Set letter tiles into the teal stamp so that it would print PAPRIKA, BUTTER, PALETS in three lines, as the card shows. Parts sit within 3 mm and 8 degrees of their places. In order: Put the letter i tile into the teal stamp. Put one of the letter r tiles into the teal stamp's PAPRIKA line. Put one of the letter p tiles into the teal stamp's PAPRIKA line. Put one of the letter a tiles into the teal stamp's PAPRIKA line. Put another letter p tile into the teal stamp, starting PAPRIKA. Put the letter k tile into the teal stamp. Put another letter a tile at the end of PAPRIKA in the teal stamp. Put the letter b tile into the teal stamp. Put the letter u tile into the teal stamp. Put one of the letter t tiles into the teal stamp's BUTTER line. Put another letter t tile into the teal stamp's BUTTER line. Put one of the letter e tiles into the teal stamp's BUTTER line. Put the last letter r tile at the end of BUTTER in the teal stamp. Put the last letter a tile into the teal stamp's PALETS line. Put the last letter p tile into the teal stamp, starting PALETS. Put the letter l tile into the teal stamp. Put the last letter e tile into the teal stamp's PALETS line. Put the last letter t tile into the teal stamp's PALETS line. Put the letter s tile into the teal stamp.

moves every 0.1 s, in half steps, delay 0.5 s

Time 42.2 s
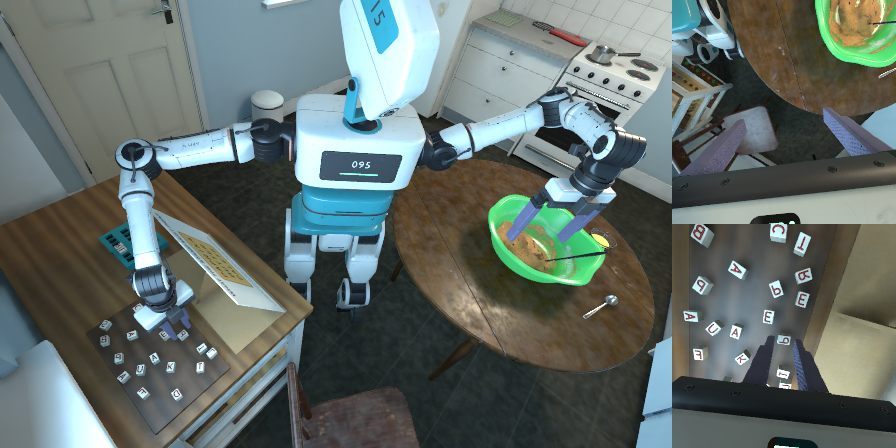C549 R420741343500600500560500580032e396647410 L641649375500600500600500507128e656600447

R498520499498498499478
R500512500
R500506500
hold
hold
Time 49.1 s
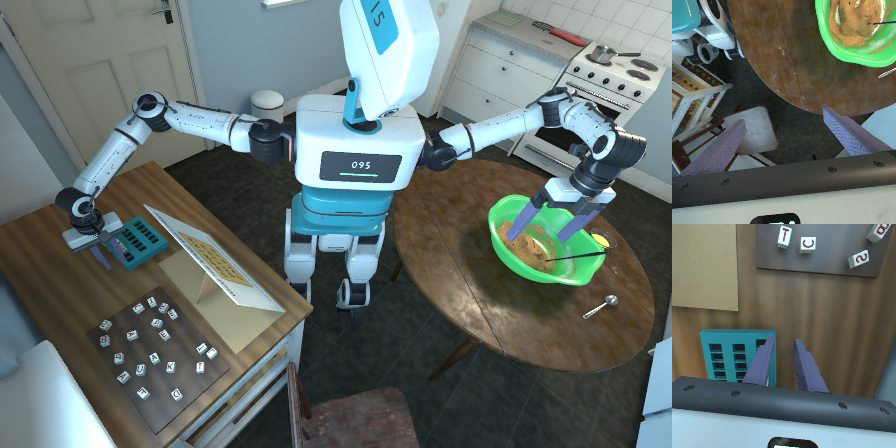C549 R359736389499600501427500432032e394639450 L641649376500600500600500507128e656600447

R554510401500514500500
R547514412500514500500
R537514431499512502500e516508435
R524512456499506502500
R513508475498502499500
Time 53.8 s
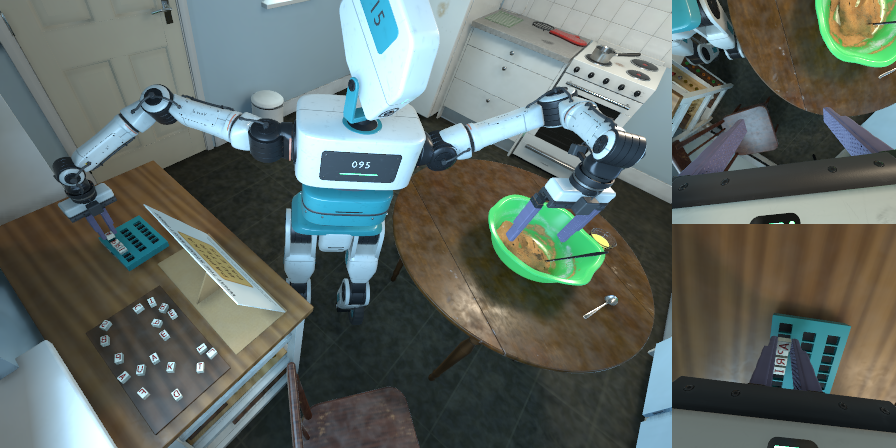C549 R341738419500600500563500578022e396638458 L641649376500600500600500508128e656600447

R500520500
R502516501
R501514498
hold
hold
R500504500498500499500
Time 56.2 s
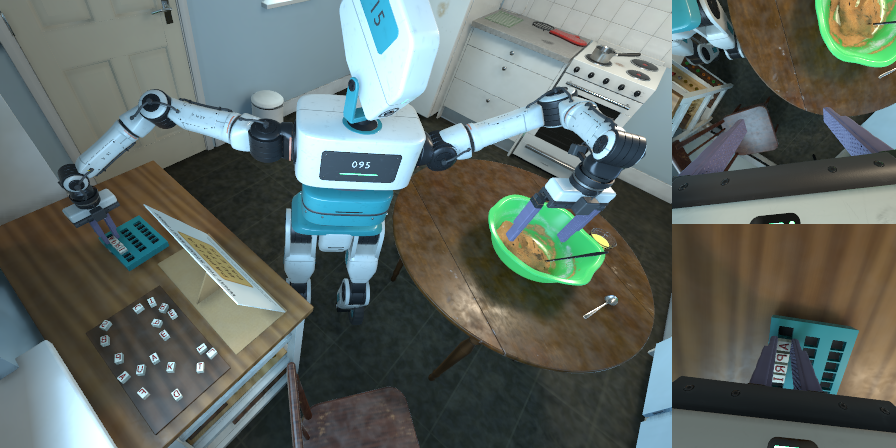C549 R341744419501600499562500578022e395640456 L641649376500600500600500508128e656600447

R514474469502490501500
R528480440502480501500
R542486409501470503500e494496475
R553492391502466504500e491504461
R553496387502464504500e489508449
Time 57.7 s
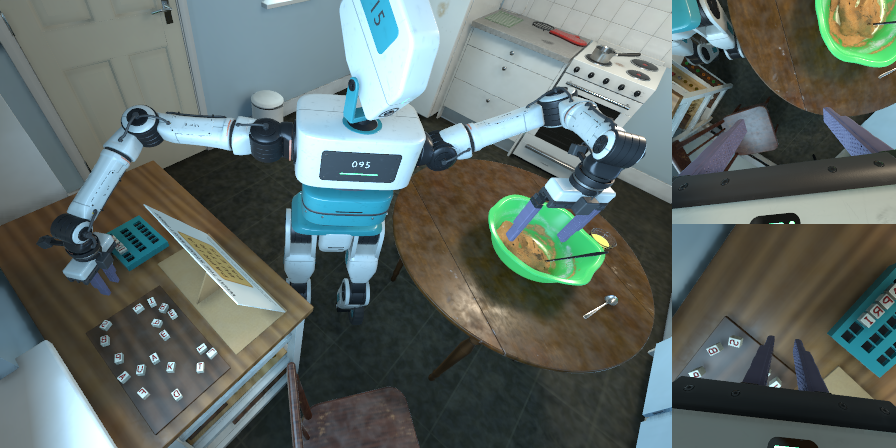C549 R364736368494600501510500599032e392640433 L641649376500600500600500508128e656600447

R533514427498476503500
R521512450496484502500
R511510474
R505504491499498502500
hold
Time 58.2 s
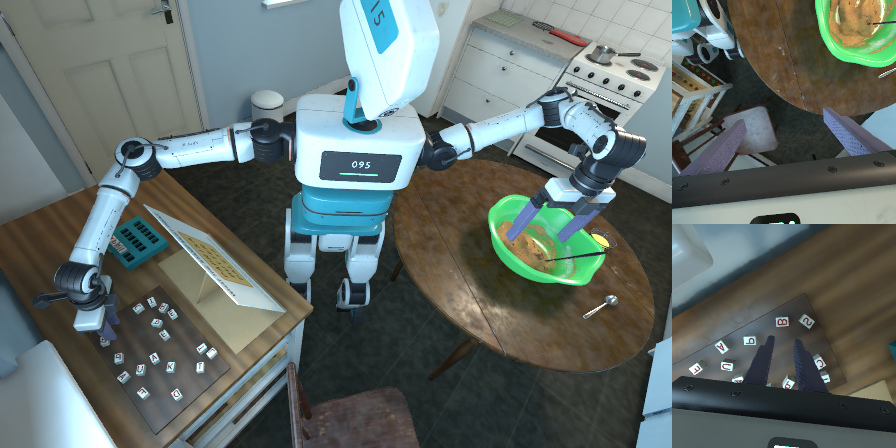C549 R378738337491600498477499597032e397647408 L641649375500600500600500507128e656600447

R500500500
hold
hold
R500510500
R497524501
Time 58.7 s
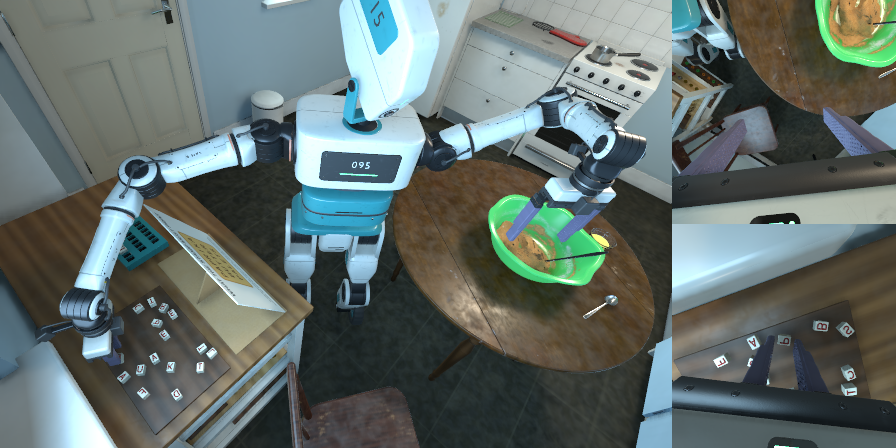C549 R384741325489599496464500593032e402649398 L641648376500600500600500507128e656600447

R497528501
R500524500500500500478
R500516500
R500508500
hold
R500504500
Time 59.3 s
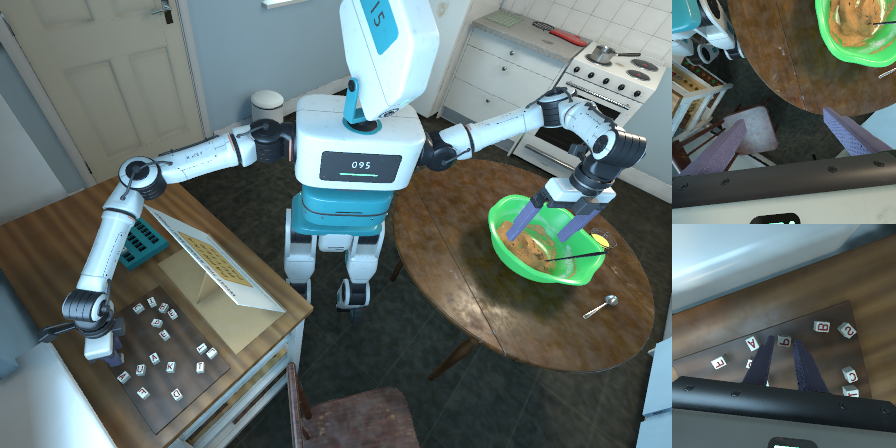C549 R383744325489599496464500593032e402650397 L641649376500600500600500507128e656600447

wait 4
R500478500
R498454503500498500500
R491450518500490500500
R481462538501478498500
R466474566501458498500
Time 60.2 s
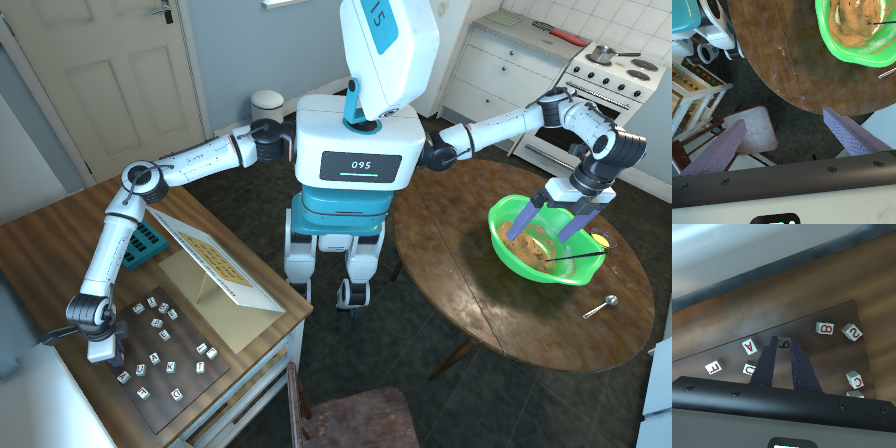C549 R383747325489599496464500593022e403651396 L641649376500600500600500507128e656600447

R454480589500442500500
R450488601498436499500
R451496603501436498500
R451500603501436498500
R450500601501436498500
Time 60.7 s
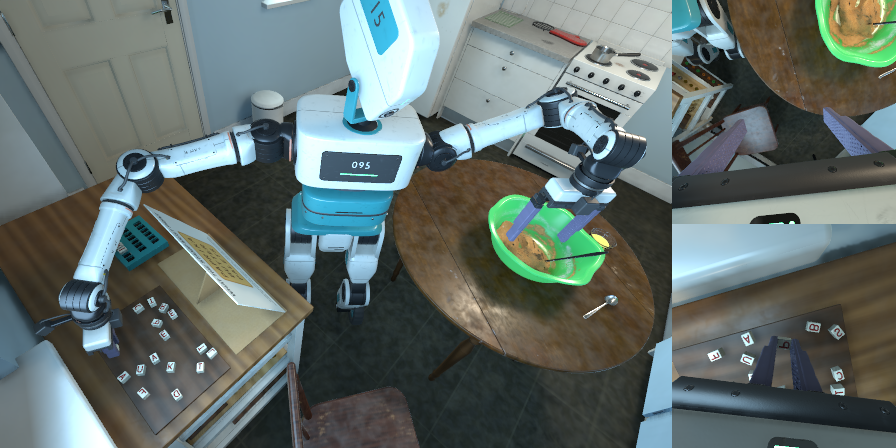C549 R381738329489599495456500590022e399647403 L641649376500600500600500507128e656600447

R449500602500436500500
R451500603502434501500e502488569
R451500603502434501500e506494562
R449502602501436498500e509498555
R448502604501436498500e508504545
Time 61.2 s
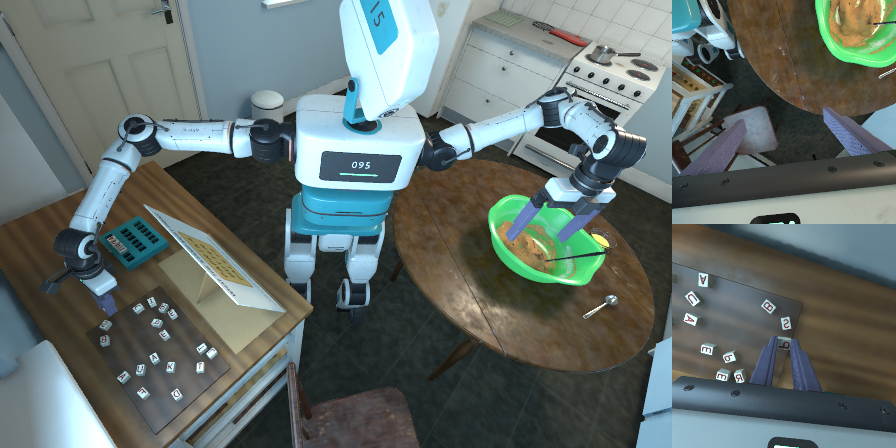C549 R368735356494599489413500550022e392641431 L641649376500600500600500508128e656600447

R451502603500434500500
R451504603502434501500
R451506603502436501500
R454508594502440501500
R460510581502448501500
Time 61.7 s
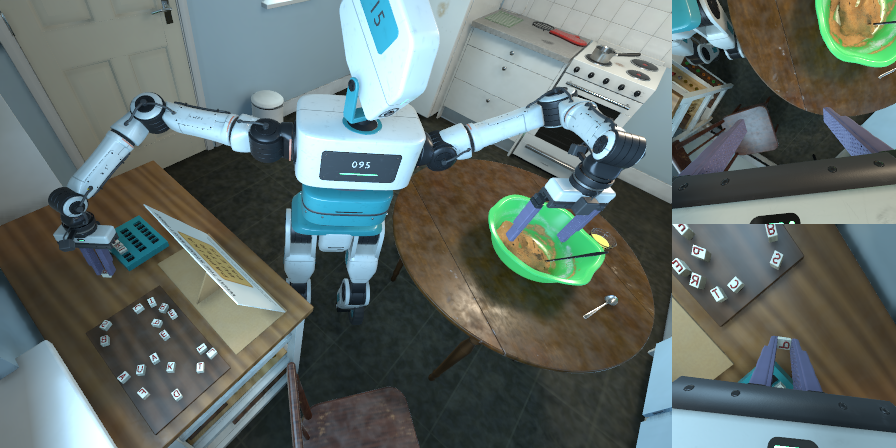C549 R354735385501599488400500491022e393638449 L641649376500600500600500508128e656600447

R472510558502462501500e501522498
R482508536500476500500e501516498
R491504518500488500500e501506498
hold
hold
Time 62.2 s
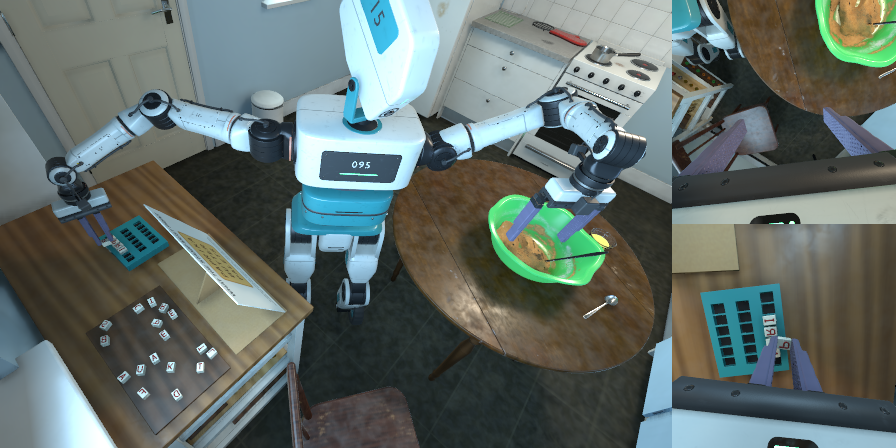C549 R341736413508599491423500436022e395640456 L641649376500600500600500507128e656600447

hold
R499512497
R499522497
R498524499
R500520500
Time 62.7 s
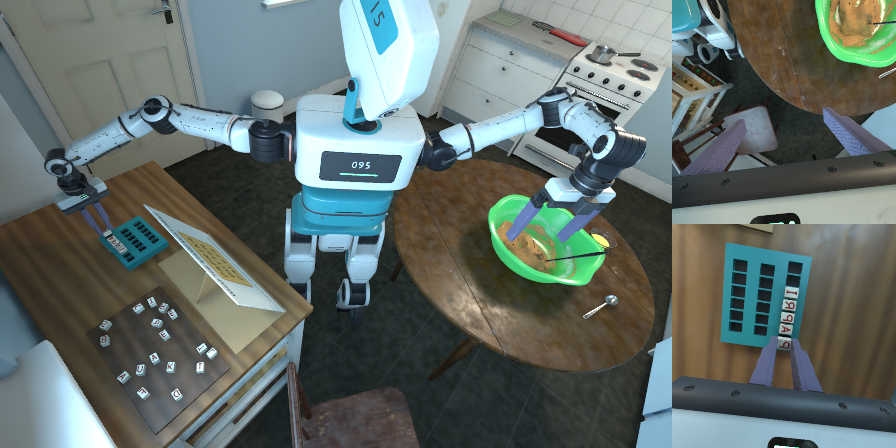C549 R337738422510599493438500422022e395644456 L641649376500600500600500508128e656600447

R500516500
R500512500
R500508500
hold
hold
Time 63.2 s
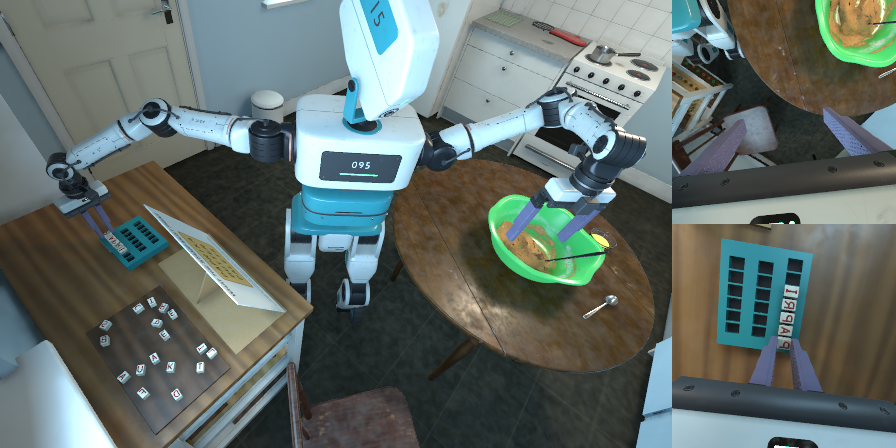C549 R337742422510599493438501422022e394646454 L641649376500600500600500507128e656600447

hold
R500502500
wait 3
R500500500
hold
hold
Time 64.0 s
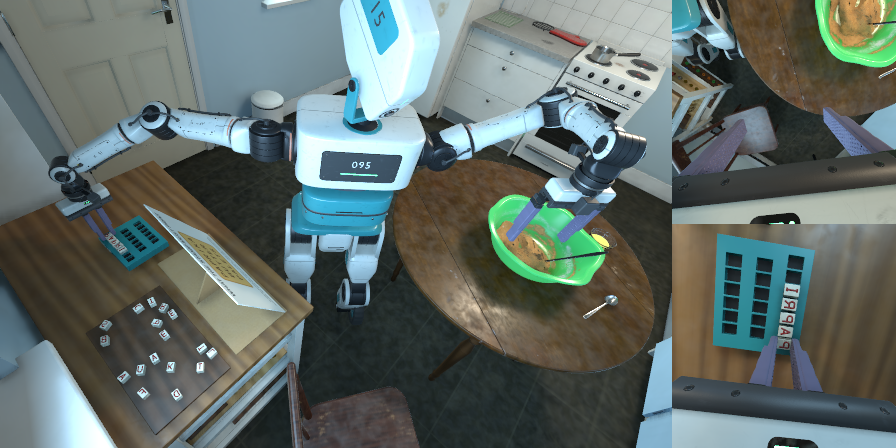C549 R337744422509599493438500422022e394647453 L641649376500600500600500507128e656600447

hold
R500500500500500500510
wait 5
R500498500
R500484500
R504472498
R515472483499496502500
R530478462501490503500
R554484435502486501500
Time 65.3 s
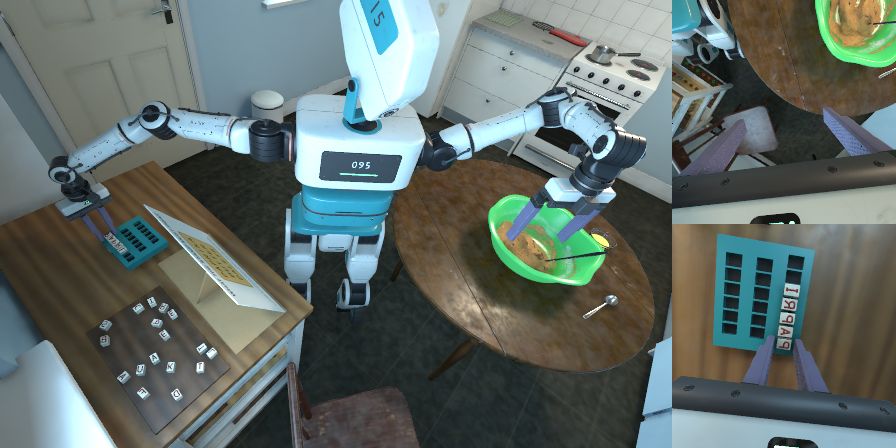C549 R337744422509599493438501422032e394647453 L641649376500600500600500508128e656600447

R572488413502480501500
R579494405501478503500e496488488
R580498404501478503500e495496481
R580500404502480501500e492504467
R579500405502480501500
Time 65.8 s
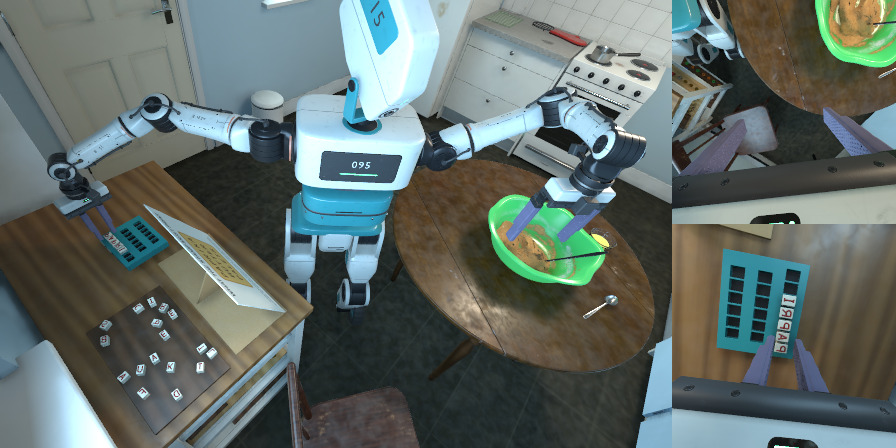C549 R340738418508599494440500420032e395642456 L641648376500600500600500507128e656600447

R577500404501478503500
R579500405501478503500
R577500404501478503500
R577500404501478503500
R577500404501478503500
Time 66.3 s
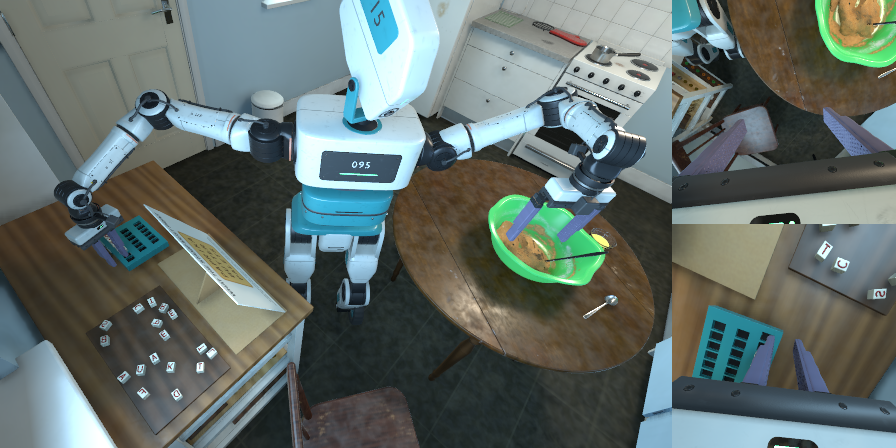C549 R361736392507600497457500410032e394639452 L641648376500600500600500507128e656600447

R579500405499480502500
R577500404499480502500
R577502404501478503500
R579506403500478504500e528510400
R577510404498480503500e537508401
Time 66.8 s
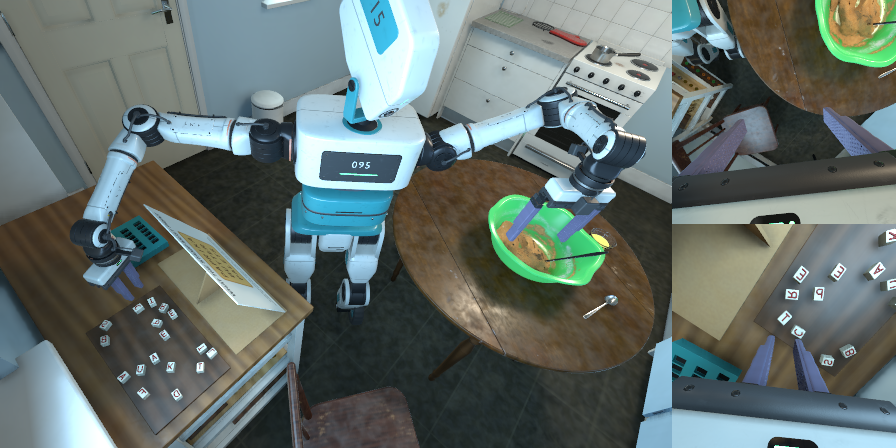C549 R383736365504600500477500403032e392641434 L641649376500600500600500507128e656600447

R569510414498482503500e541514415
R560516429499484502500e542516425
R541516448499488502500
R524510468499492502500
R511506486
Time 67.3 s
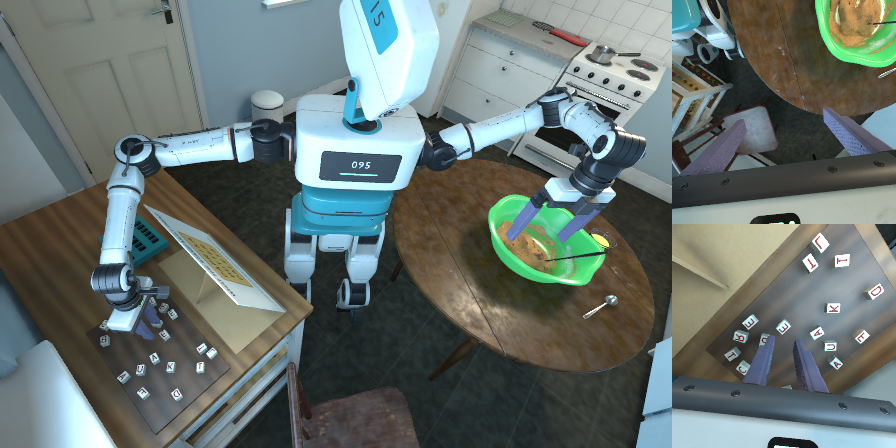C549 R404737339501600501498501400032e397645409 L641649376500600500600500507128e656600447

hold
hold
R499502502
R499514502
R499528502
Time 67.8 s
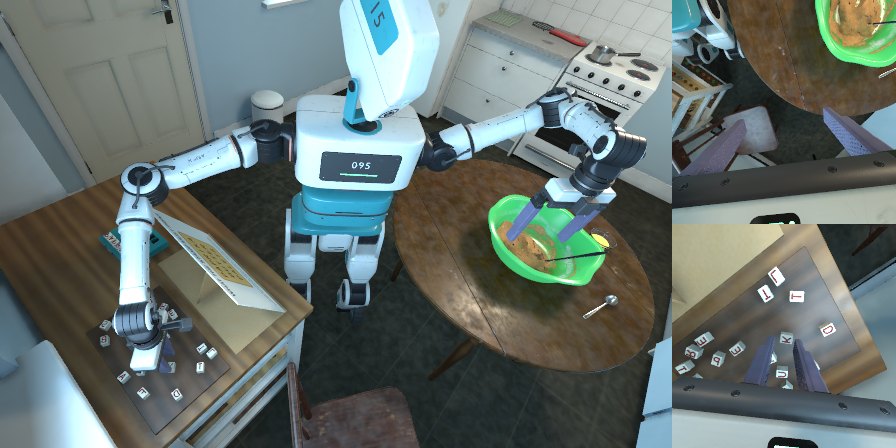C549 R418741321499600501511501401032e406648390 L641649375500600500600500507128e656600447

R499528502500498500500
R500522500498498499478
R500512500
R501506498
hold
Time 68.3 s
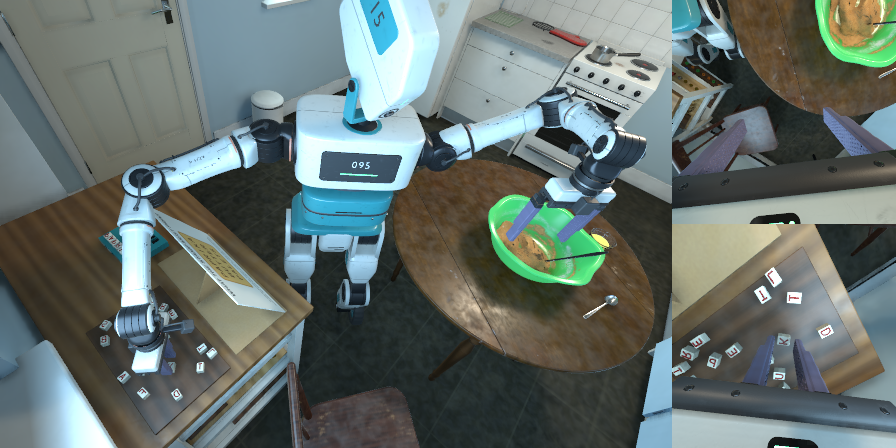C549 R419742321499600500511501401032e407649390 L641649376500600500600500507128e656600447

hold
hold
hold
hold
R499476502
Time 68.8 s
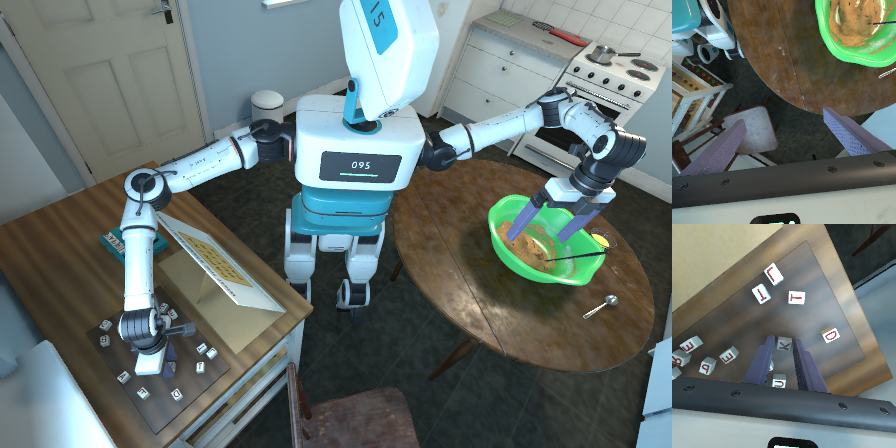C549 R418747321500600500512500401030e408651389 L641648376500600500600500507128e656600447

R498454503
R487452518500506500500
R471462539502510501500
R452474567502518501500
R435482591501524498500
R427490600501528498500
R426496602501528498500
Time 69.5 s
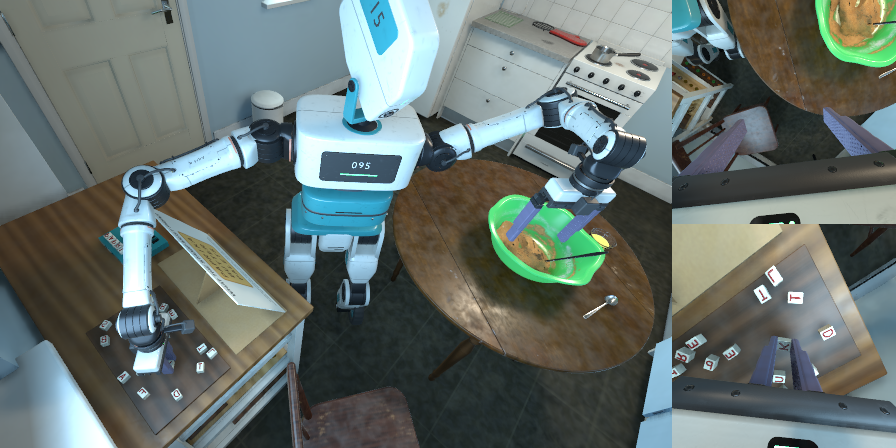C549 R418742321500600499512500401022e406649391 L641649376500600500600500507128e656600447

R426498602502526501500
R426500602502526501500
R427500600501528498500
R426502602501528498500
R426502602502528501500e502490585
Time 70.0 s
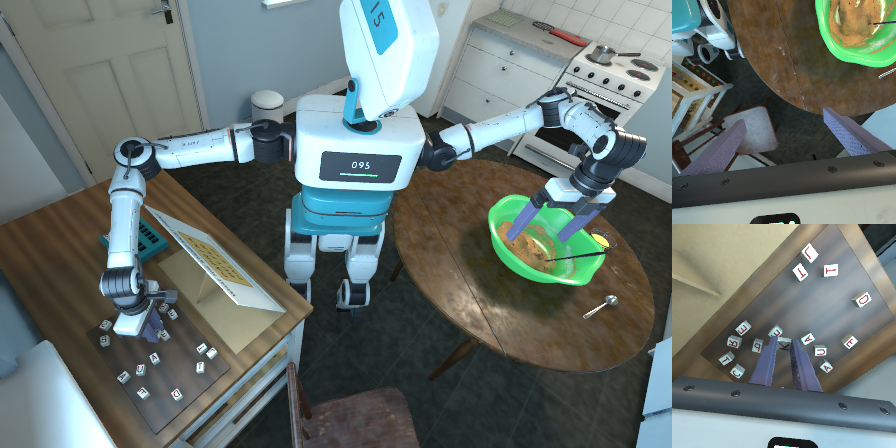C549 R404736341499600500493500400022e396644412 L641648376500600500600500507128e656600447

R427502600502528501500e508496582
R427504600500526500500
R427506600502526501500
R432508592502524501500
R442510579500522500500
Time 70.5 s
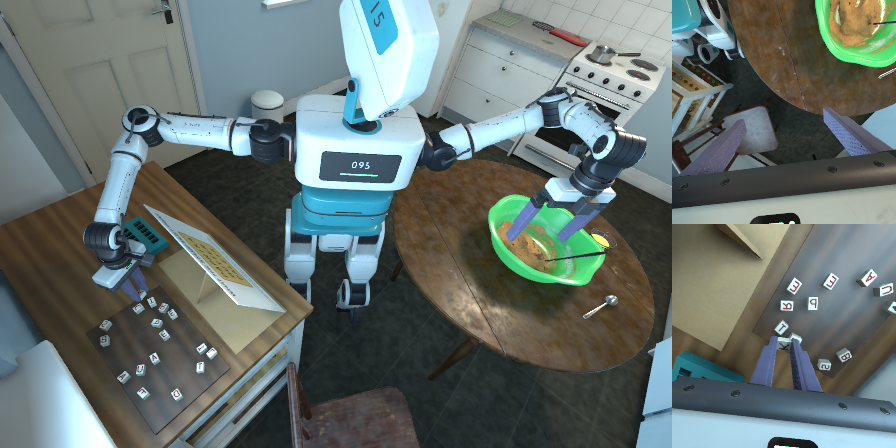C549 R384735369500600500467500406022e392640439 L641649376500600500600500508128e656600447

R458510557500516500500
R475506534502510501500e505506515
R488504516e504506509
hold
R500500500500500500500
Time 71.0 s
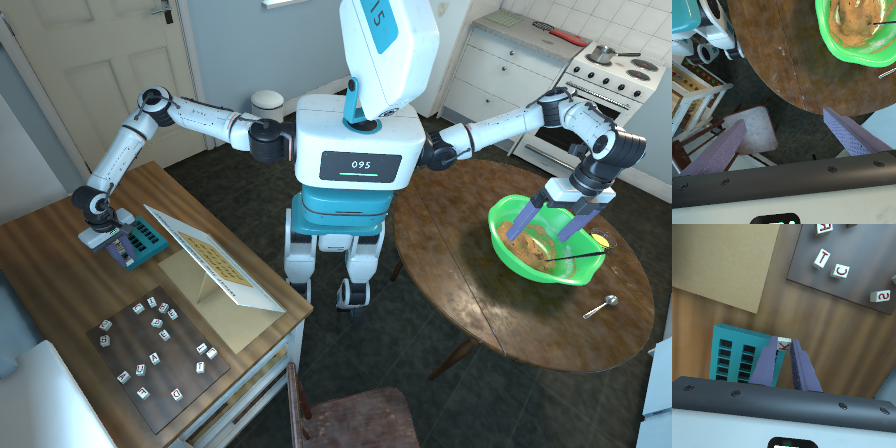C549 R364737397500600501445500417022e395638457 L641649376500600500600500508128e656600447

hold
R501502498
R501512498
R500520500500498500500
R500522500
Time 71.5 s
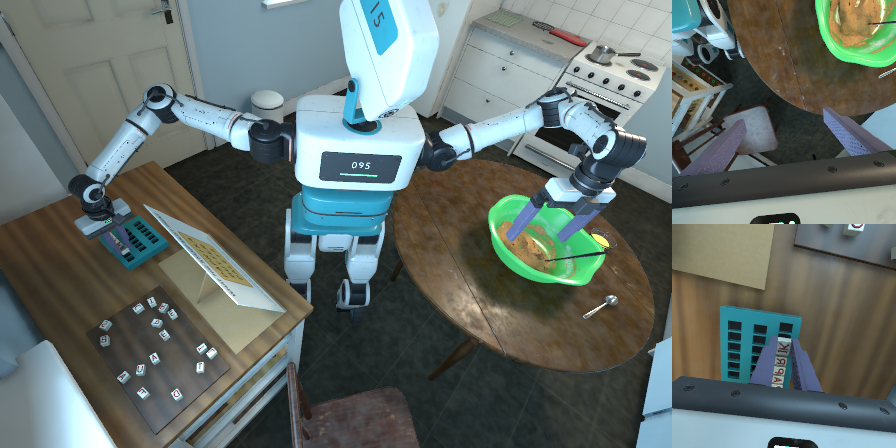C549 R358738406499600501438500422022e397638461 L641648376500600500600500508128e656600447

R499520497
R500516500
R500514500
hold
hold
hold
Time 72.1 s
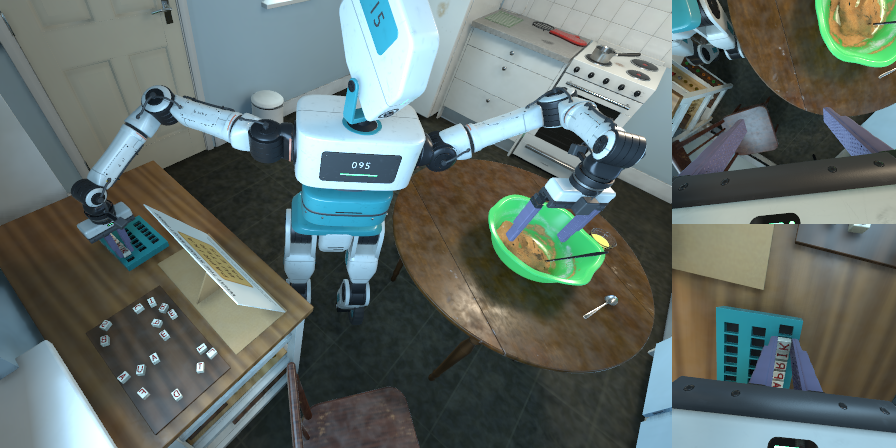C549 R358743406500600501438500421022e396639459 L641649376500600500600500507128e656600447

R500502500
hold
hold
hold
R500502500500500500510
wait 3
R500492500
R501478498
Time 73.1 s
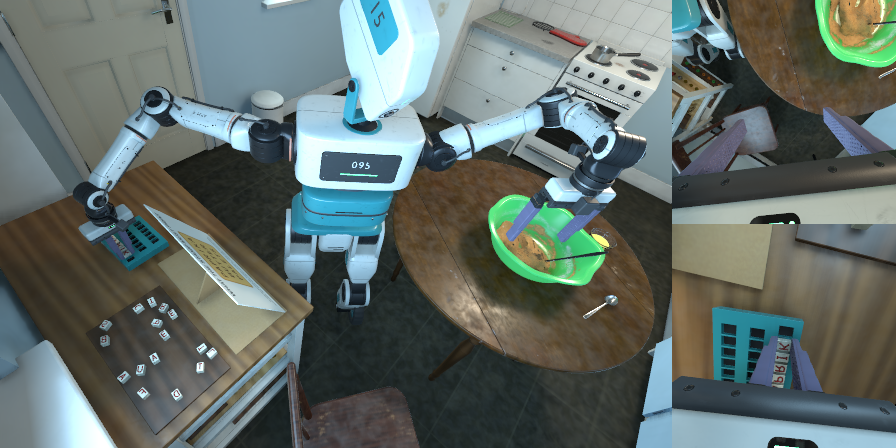C549 R358744406499600501438500421022e396639458 L641649376500600500600500507128e656600447

R504470493500504500500
R515472476500516500500
R530478451500532500500
R550484418500552500500
R564488396500566500500e484512441
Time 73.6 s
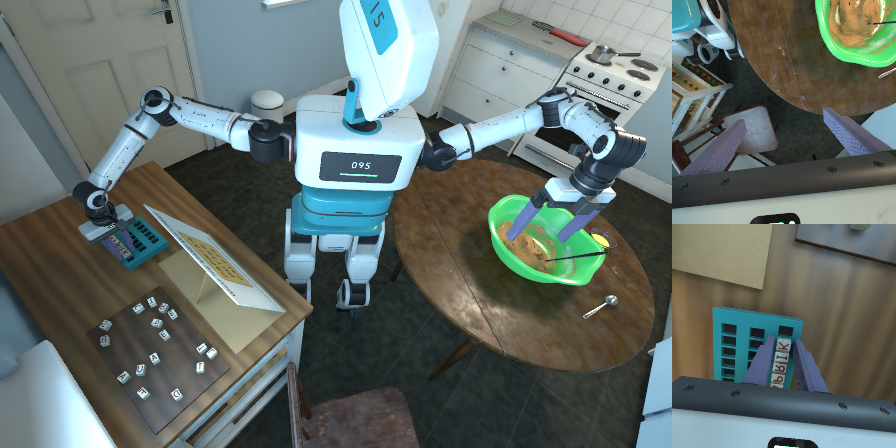C549 R358743406499600501438500421032e396639458 L641648376500600500600500508128e656600447

R568494389500572500500
R566498388500572500500
R567500391500572500500
R568500389500572500500
R568500389498572499500
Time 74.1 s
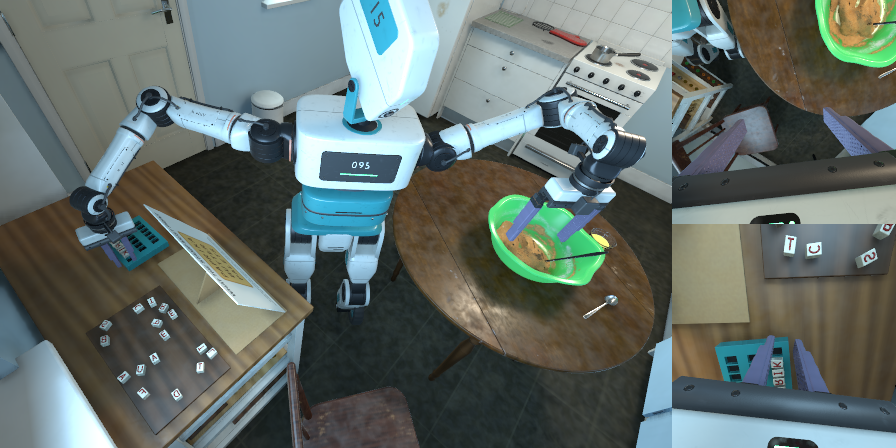C549 R366737391499600501417500444032e395637455 L641648376500600500600500508128e656600447

R568502389498572499500
R567506391500572500500
R565510394499570502500
R560514403499562502500e535512404
R549516420499552502500
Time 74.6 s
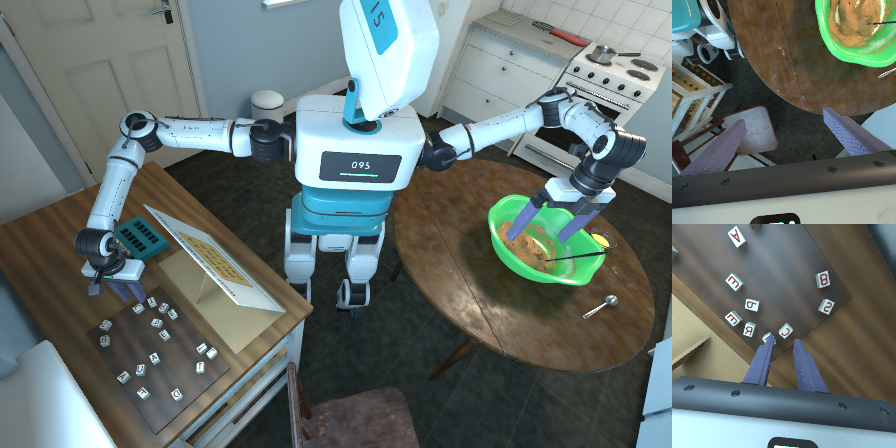C549 R385737360500600501400500509032e392641432 L641649376500600500600500507128e656600447

R532512444497536501500
R517512468498520499500
R506506487498508499500
hold
R500500500499500502500
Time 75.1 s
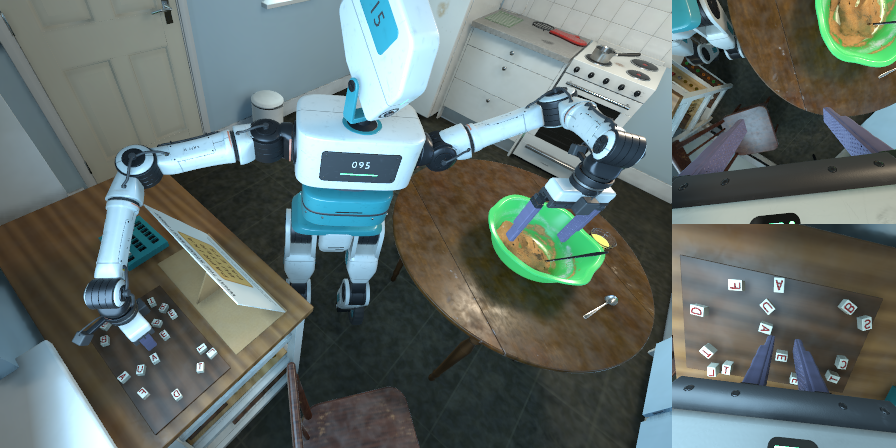C549 R402739332501600501425500567032e399646404 L641648376500600500600500507128e656600447

hold
hold
R499514502
R497528501
R500528500
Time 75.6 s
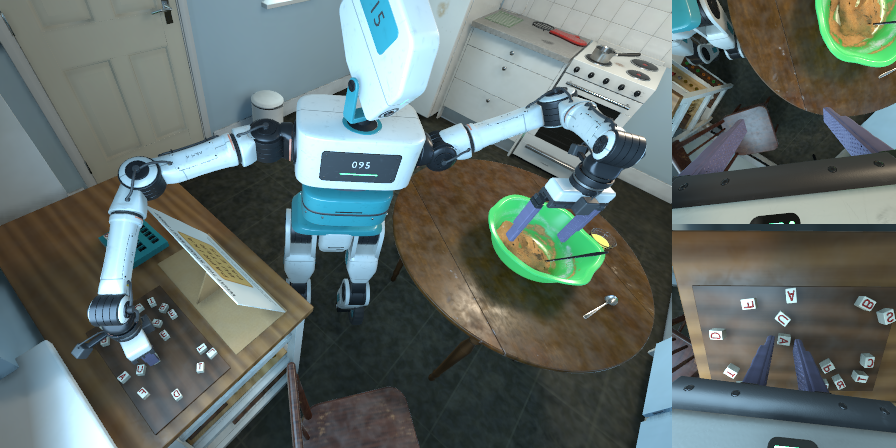C549 R406741326501600500435500576032e403648396 L641649376500600500600500507128e656600447

R501520498500500500478
R500512500
R500506500
hold
hold
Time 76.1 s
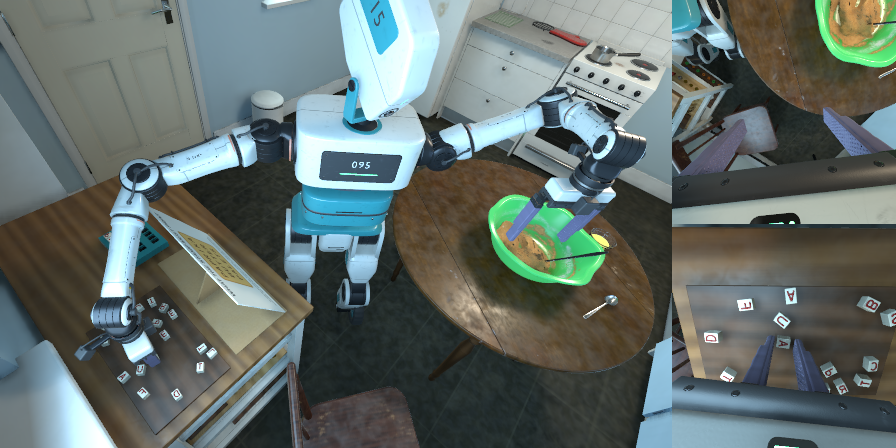C549 R405745326501600500435500576032e403649395 L641649376500600500600500508128e656600447

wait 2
R500478500
R498454503500498500500
R488450519500488500500
R478462540500474500500
R460474569501454498500
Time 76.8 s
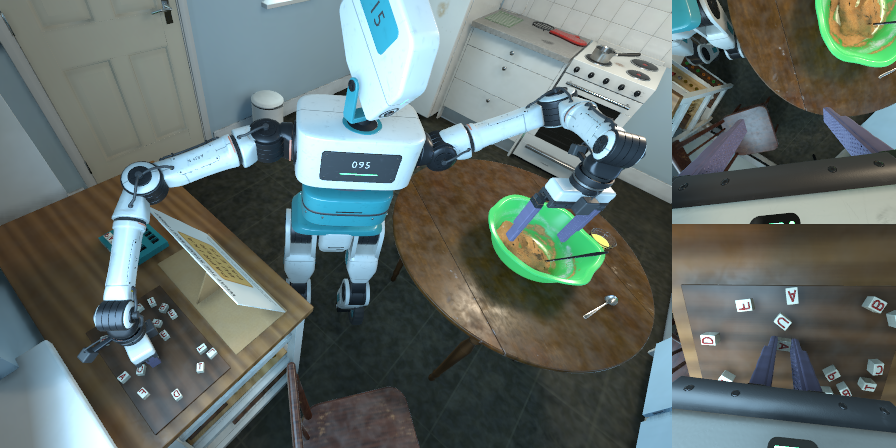C549 R406747326500600501435500576022e404650394 L641649376500600500600500507128e656600447

R444482595501438498500
R440490606501430498500
R439496608501428498500
R440500606503428499500
R438500605500430500500e490486593
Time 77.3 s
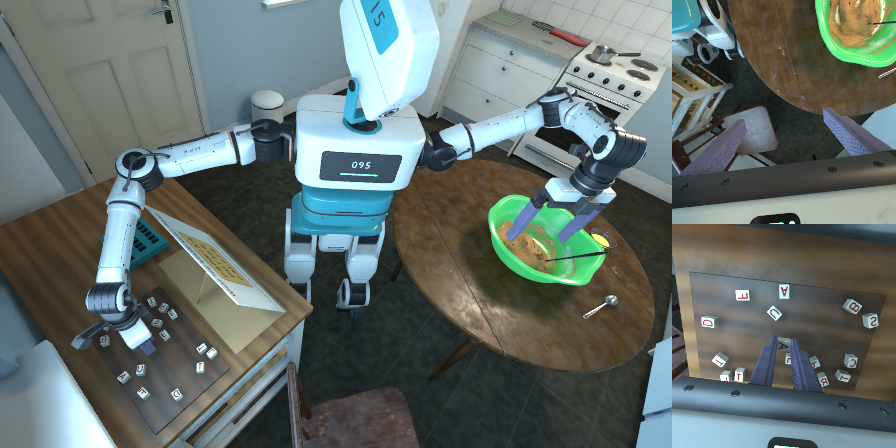C549 R402737332500600500425500566022e400647401 L641649376500600500600500508128e656600447

R439500608500430500500e496490594
R440500606500428500500e504488589
R440504606503428499500e508488578
R441508604503430499500e513490571
R444508595500436500500e513492559
